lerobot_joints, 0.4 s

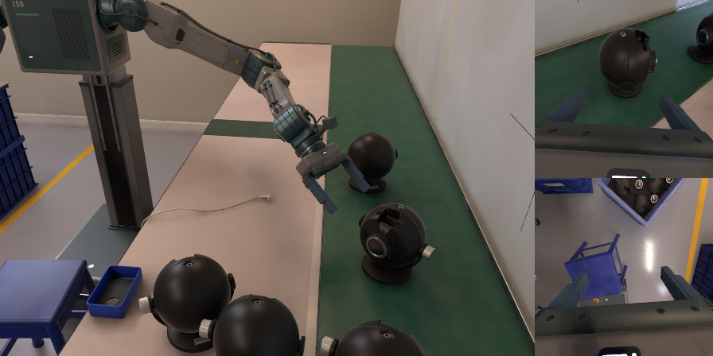R joints 48 0 68 0 -115 0, 724 -239 93, 0 0 -100, 0 -100 0, 110. L joints 5 67 72 26 -46 53, 548 879 126, 50 65 -57, 79 -61 -1, 110. Torso joints 687. Camera 1375 817 639, -86 -12 -50, -14 99 0
{"right_j1.pos": 48.0, "right_j2.pos": 0.1, "right_j3.pos": 67.6, "right_j4.pos": 0.0, "right_j5.pos": -115.5, "right_j6.pos": 0.0, "right_grip.pos": 100, "left_j1.pos": 5.0, "left_j2.pos": 67.4, "left_j3.pos": 71.5, "left_j4.pos": 25.8, "left_j5.pos": -46.4, "left_j6.pos": 52.6, "left_grip.pos": 100, "t1.pos": 687.5}

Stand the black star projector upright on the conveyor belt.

{"done": true}
